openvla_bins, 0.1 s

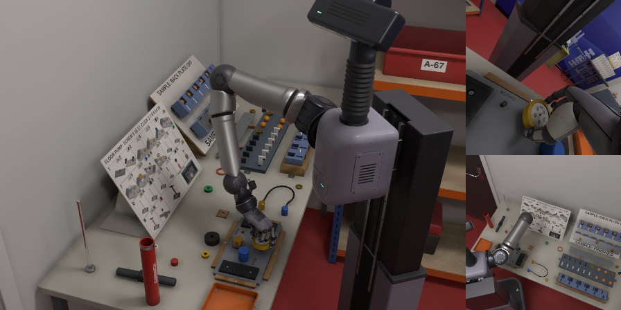R 88 255 1623, -1 84 54, 78 34 -52, 33, tips 13 8 104, 11 70 105, 5 37 53, -8 36 47. Base. Camera 1126, 0 -85 -53

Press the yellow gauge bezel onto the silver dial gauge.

128 128 128 128 128 128 108 128 127 128 128 130 128 128 128 128 128 128 128 128 128 128
